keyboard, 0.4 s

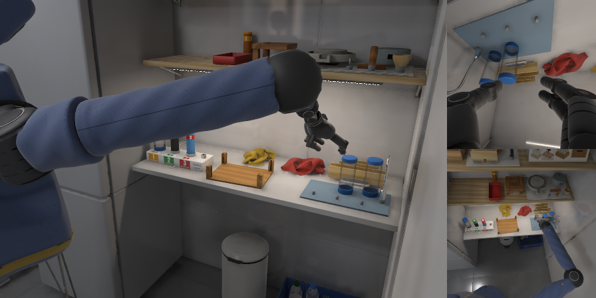R 404 446 1260, 51 71 49, -70 0 72, 72, tips 0 -48 176, 15 46 178, -15 46 178. Base. Camera 652, 0 34 94, 100 0 0

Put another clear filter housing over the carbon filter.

> d45 f11 s13 e1
